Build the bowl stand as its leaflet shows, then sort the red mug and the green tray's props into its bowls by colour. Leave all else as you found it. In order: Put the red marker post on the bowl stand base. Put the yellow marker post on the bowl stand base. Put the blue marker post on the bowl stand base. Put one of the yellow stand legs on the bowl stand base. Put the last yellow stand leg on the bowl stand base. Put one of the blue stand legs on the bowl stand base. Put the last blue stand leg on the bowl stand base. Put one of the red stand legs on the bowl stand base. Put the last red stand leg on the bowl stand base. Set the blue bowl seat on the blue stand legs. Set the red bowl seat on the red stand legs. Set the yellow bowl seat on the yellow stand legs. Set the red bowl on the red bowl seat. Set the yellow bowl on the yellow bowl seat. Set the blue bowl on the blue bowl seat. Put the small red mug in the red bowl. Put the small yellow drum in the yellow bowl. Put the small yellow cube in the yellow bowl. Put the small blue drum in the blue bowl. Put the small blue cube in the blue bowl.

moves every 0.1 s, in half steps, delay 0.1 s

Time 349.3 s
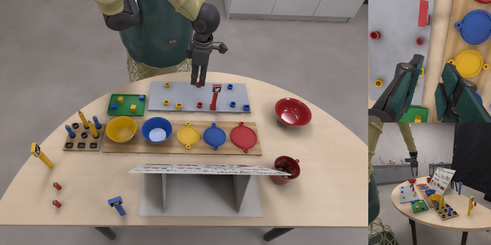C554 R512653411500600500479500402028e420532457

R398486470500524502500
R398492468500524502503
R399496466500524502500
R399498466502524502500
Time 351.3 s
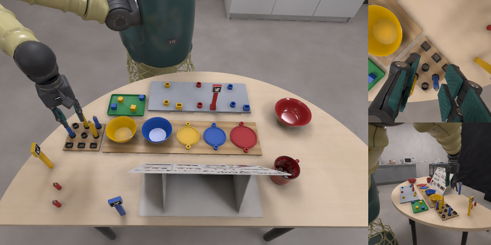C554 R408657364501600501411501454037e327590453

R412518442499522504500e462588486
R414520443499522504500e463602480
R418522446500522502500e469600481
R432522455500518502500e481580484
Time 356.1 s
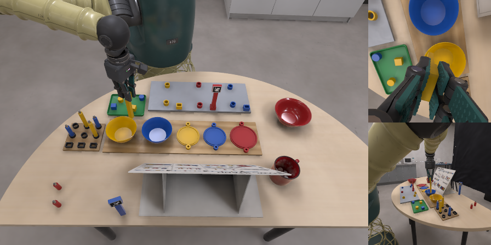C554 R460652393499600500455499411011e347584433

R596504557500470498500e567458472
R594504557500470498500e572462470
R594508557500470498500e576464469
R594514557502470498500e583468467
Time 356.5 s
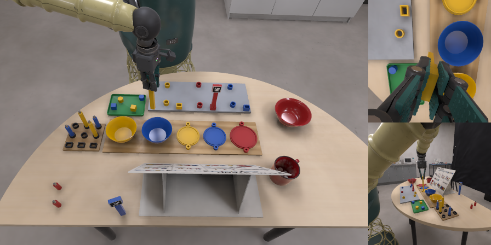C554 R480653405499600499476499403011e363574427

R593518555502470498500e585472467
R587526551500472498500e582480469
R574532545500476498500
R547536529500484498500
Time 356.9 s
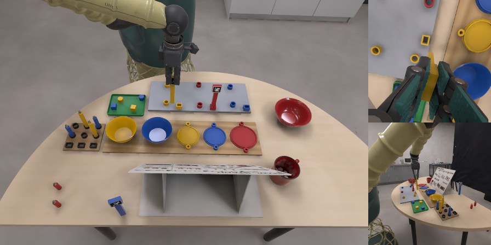C554 R498659416498600499497499400011e382569420

R524536513
R509522504
hold
R502500500
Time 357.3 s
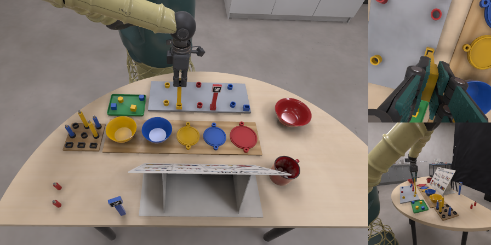C554 R501664418499600500499500400011e386569418

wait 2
R498500500
R498500502502498498500
R500504502
R500508502
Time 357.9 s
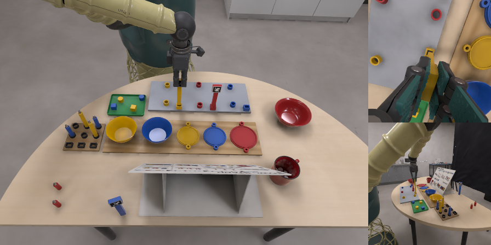C554 R501664418500600501500501400011e385570418

R502510502
R500510500
R500510500
R500510500e498510491
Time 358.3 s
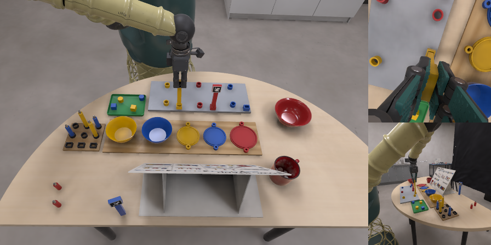C554 R501666418500600501500501400011e386571417

R500512500500500500500e500510490
R500512500
R502512502
R502510502
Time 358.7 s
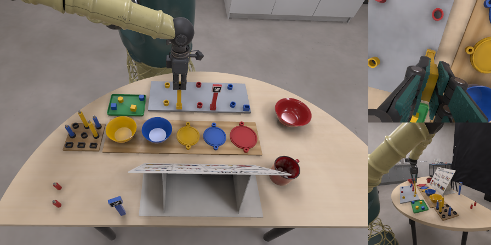C554 R501669418501600501500501400011e386572416

R500510500
R500508500
hold
hold
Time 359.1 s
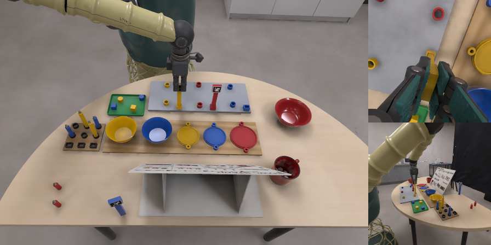C554 R501671418500600501500501400011e386572415

R500502500500500500517
hold
hold
hold
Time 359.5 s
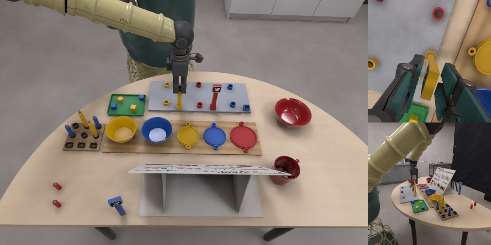C554 R501671418500600501500501400028e386572415

hold
hold
R498474500
R491448496
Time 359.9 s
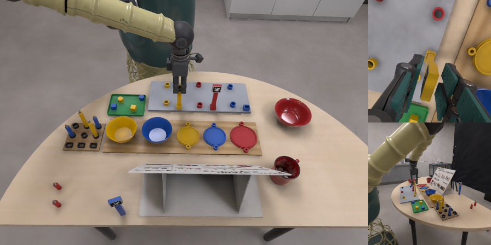C554 R500669418500600501500501400028e386572416

R466432485500498498500e444504525
R443434471500496498500e418520528
R425444457501494496500e404532528
R419458450501492496500e404542528
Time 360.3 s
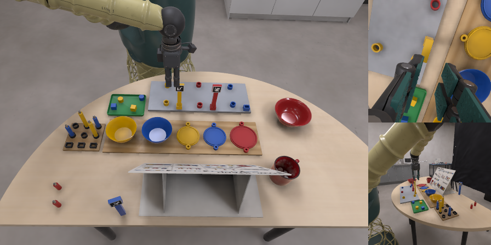C554 R490655412503600501503501400028e370575422

R418470444501492496500e409550525
R417478437499494496503e415554525
R416482433499494496500e424554522
R421488430501492496500e435554519
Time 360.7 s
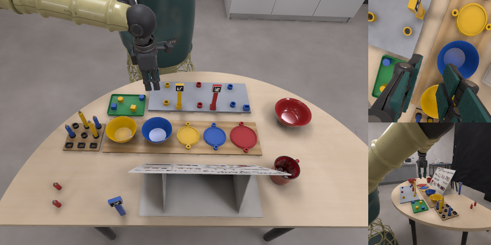C554 R472649399507600502508501400031e350587428

R427494421501492496500e448550513
R434498416499492496504e461546508
R441500412499492496500e471542502
R446502407499492496500
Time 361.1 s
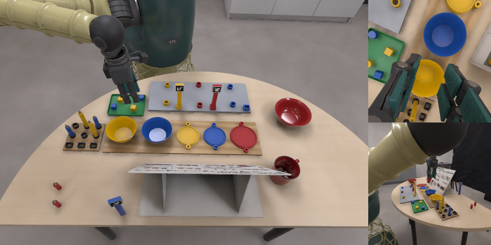C554 R457648381511599503515501401035e341597430

R455506402499490496500
R464508400499490496503
R473510396501492496500
R479512395501492496500e525510469
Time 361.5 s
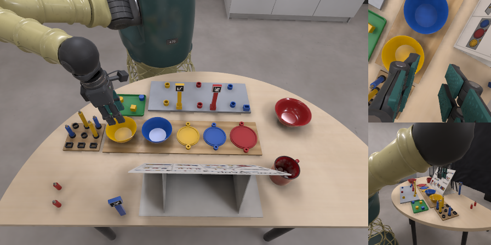C554 R449649359515599505522502402038e342601427

R490516394499492494500
R496518393499492494500
R505518393499492496500
R510518394499494496500e560504451
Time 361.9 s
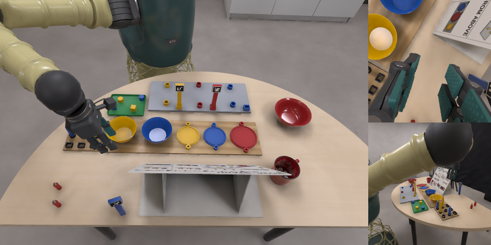C554 R448653336519598508528502404038e351601418

R520522396499494496500e567510447
R524524397497494495500e573512444
R527526403497494495500e573514448
R526528416499494496500e572518452
